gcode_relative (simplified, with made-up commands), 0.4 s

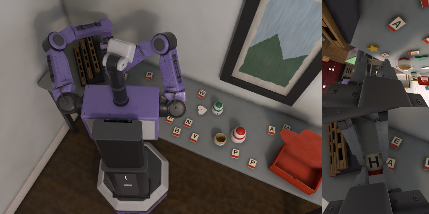R 404 95 143, 60 16 -78, 26 -97 0, 35. L 440 105 154, -60 -16 -79, 26 -97 0, 38. Base. Camera -619 -165 1595, 48 -1 -88, 2 -100 2

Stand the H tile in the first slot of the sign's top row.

T1 G91 G1 X0.0 Y0.4 Z-0.1 A0.0 B0.0 C0.0 S49.9
T2 G91 G1 X0.0 Y0.0 Z0.0 A0.0 B0.0 C0.0 S25.2
